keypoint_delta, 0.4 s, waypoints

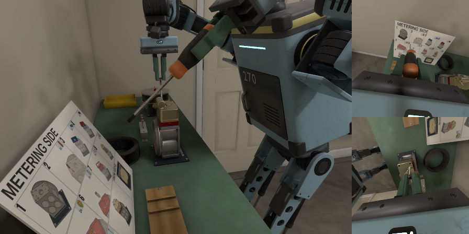R -53 125 719, 0 100 1, -97 0 -23, 10. L 34 23 386, -72 68 -15, -21 0 98, 29. Base. Camera 1276, -1 35 94, 100 3 0

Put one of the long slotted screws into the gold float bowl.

R501522498490500497509500501 L500499501504501482496501517 B500500500
